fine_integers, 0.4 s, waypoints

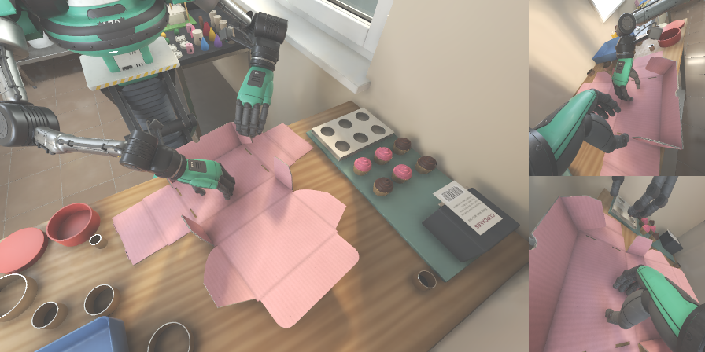R 518 53 868, 2 1 -100, 27 96 2, 43, tips 15 19 124, 21 76 125, 4 77 125, -13 77 122, -28 79 109. L 451 197 979, 2 -13 -99, -71 70 -10, 44, tips 15 -18 124, 21 -76 126, 4 -77 125, -13 -77 122, -27 -79 109. Base. Camera 883 3 1397, -51 29 -81, 50 87 0
51782,5344,86750,4278,30972,213,4270,1471,1858,12387,2117,7603,12535,411,7652,12498,-1288,7740,12159,-2759,7936,10935,45078,19688,97937,11845,-28669,1911,4389,1523,-1752,12433,2113,-7632,12554,401,-7650,12492,-1252,-7736,12198,-2722,-7888,10924,0,0,0

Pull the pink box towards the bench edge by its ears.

51675,5105,85430,4335,31037,359,4687,1760,1459,12487,2106,7682,12552,407,7621,12567,-1283,7778,12184,-2756,7934,10937,48871,20672,97495,9264,-30215,1215,4406,1555,-1712,12437,2059,-7618,12558,412,-7683,12498,-1254,-7733,12201,-2722,-7874,10925,-11,-3,-3
